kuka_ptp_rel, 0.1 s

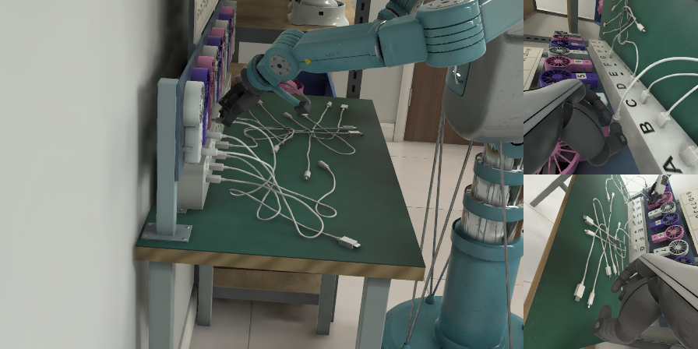R joints 87 99 -123 139 27 -23 2, 328 -325 100, 34 -20 -92, 51 86 0, 15, tips 18 26 106, 17 68 108, 7 43 74. L joints 79 57 -90 86 104 -24 -82, 617 277 137, 63 8 -77, -14 99 0, 0, tips 22 -36 106, 18 -57 109, 7 -45 63. Torso joints 293. Base. Camera 453 1626 605, 5 -92 -39, -99 -8 6

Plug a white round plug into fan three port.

R: GRIP(15.1)
L: PTP_REL {A1 0.18, A2 0.25, A3 -0.20, A4 0.51, A5 -0.47, A6 0.12, A7 0.61}
L: SET_thumb({thumb_x -1.8, thumb_y 3.5, thumb_z 3.0})
L: SET_index({index_x -1.1, index_y -2.5, index_z 2.2})
